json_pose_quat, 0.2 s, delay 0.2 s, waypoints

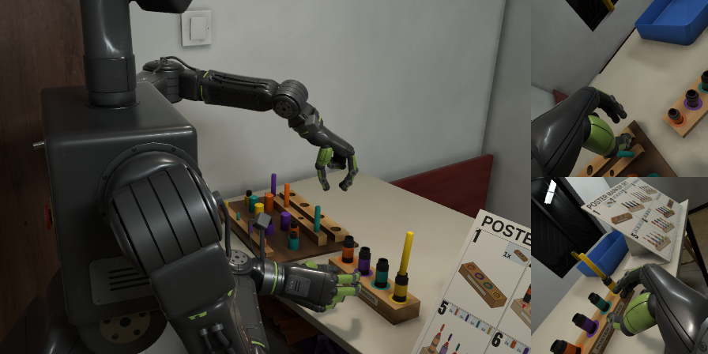R 431 67 849, 88 39 -28, 41 -91 1, 32, tips 15 23 124, 23 70 126, 6 71 125, -10 40 66, -21 39 60. L 521 282 942, 1 -1 -100, -99 16 -1, 24, tips 15 -27 124, 24 -66 125, 6 -67 125, -10 -40 66, -21 -39 60. Base. Camera -63 -747 1405, 35 87 -36, 93 -37 2
{"right": {"position": [0.431, 0.067, 0.849], "rotation": [0.123, -0.781, -0.170, -0.588], "gripper": 0.032, "thumb": [0.015, 0.023, 0.124], "index": [0.023, 0.070, 0.126], "middle": [0.006, 0.071, 0.125], "ring": [-0.010, 0.040, 0.066], "little": [-0.021, 0.039, 0.060]}, "left": {"position": [0.521, 0.282, 0.942], "rotation": [0.001, -0.649, 0.761, -0.007], "gripper": 0.024, "thumb": [0.015, -0.027, 0.124], "index": [0.024, -0.066, 0.125], "middle": [0.006, -0.067, 0.125], "ring": [-0.010, -0.040, 0.066], "little": [-0.021, -0.039, 0.060]}, "base": [0.000, 0.000, 0.000]}

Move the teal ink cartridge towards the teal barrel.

{"right": {"position": [0.431, 0.067, 0.850], "middle": [0.006, 0.071, 0.126]}, "left": {"position": [0.517, 0.351, 0.893], "rotation": [0.000, -0.636, 0.772, -0.003], "gripper": 0.025, "thumb": [0.015, -0.026, 0.124], "index": [0.024, -0.067, 0.125]}, "base": [0.000, 0.001, 0.001]}
